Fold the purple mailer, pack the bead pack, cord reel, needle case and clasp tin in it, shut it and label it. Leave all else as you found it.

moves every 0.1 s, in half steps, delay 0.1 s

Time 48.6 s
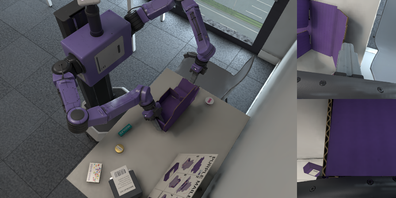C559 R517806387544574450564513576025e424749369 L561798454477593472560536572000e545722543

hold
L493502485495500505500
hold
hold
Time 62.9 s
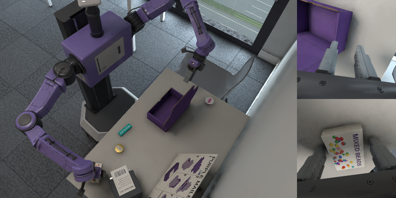C559 R435809329501598520400500508069e368756369 L552782446466585459554553565034e542720546

hold
R500490500
R500442502500500500494
R505390505
R532368529500506500500
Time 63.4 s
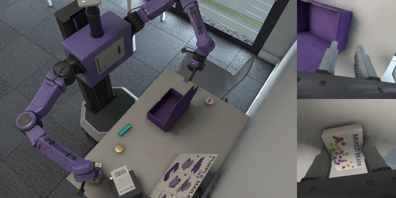C559 R435807329501598521400500508059e368756369 L552782446466585459554553565034e542720546

R561382558500510500500e527478489
R594422591500516500500e534486486
R615460611500522500500e544494484
R628484623502524500500e558496482
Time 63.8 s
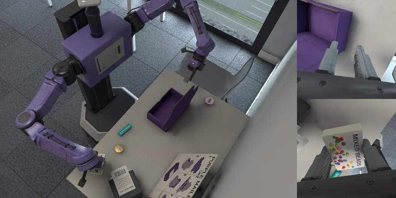C559 R443788336503598520401500513059e372752368 L552782446466585459554553565034e542720546

R633494629502526500500e566496482
R633498631502526500500e578494482
R635498630502526498500e590498482
R635498630502524498500 Le502500500
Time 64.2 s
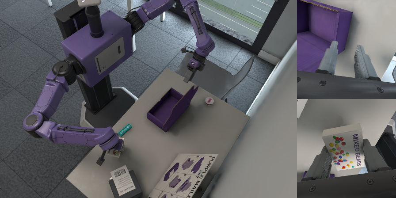C559 R464786356505598520404499526059e382751365 L552783446466585459554553565034e542720546

R635498630502524498500
R635502630500526498500
R635498632500526498500
R635498632500526498500e631480519
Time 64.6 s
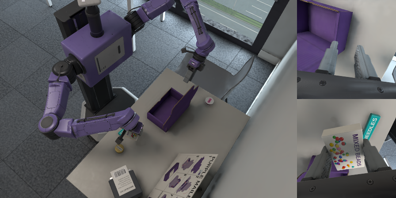C559 R485786377508598519408500539059e399750363 L552783446466585459554553565034e543720546

R635498630500526498500e636482531
R635500630500526498500e640480544
R635502630500526498500e638482557
R635506630502526498500e639486571
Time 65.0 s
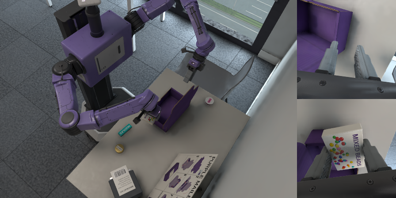C559 R506786398510598517415500552059e421747368 L552782446466585459554553565034e543720546

R630520623502524498500e628496579
R600566596500518498500e595522564
R566608563500512498500e563552544
R532616531
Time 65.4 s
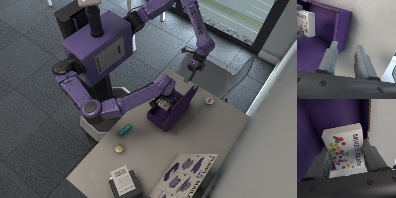C559 R527789417512598516422499563059e442745379 L552782446466585459554553565034e543720546

R514596510
R504566501
R502542500
R500522500
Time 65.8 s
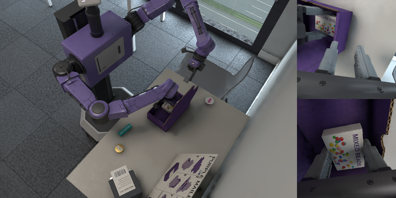C559 R531805421513598516424500565059e445753382 L552782446466585459554553565034e543720546

hold
hold
hold
R500500500
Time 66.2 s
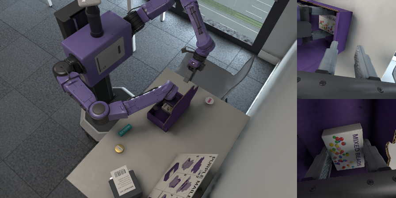C559 R531808421513598516424500565059e445755382 L552782446466585459554553565034e543720546

hold
R500500500500500500510 L511504504504508489500
R500498500500500500508 L531510513508526468500
R500466498 L554514517515542447500
R497412496502502500500e498456498 L570512516519552434500
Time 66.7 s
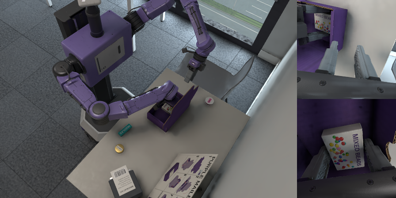C559 R531808421513598516424500565067e445755382 L555783447471588463563546562034e542719545

R485374484507518503500e486440490 L585510497519552434500
R465370462518544507500 L603510465516546442500
R444400439527568513500 L616514431514536453500e512500388
R433438421535584516500 L621522403510528464500e517520367
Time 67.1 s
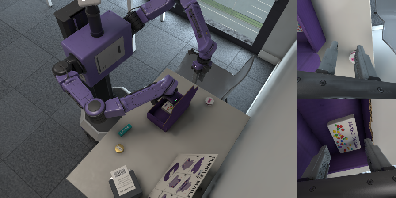C559 R528790418514597519433495574067e443747380 L569785446495597477589515544034e542715537

R425468412540594517500 L601534407506518475500e517534379
R425484410542598519500 L565548433503510485500
R423490410542598519500e379502451 L532546466501504492500
R423492412540598519500e381502460 L512532488
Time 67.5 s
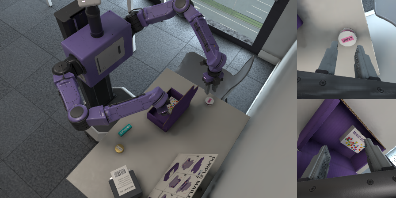C559 R517784404518593531479473594067e427743371 L584791433506598481594501534034e544718518

R423492410540598519500e381506469
R425492408540598519500e378508477 L502506498
R432494417538588518500
R445496433529570515500
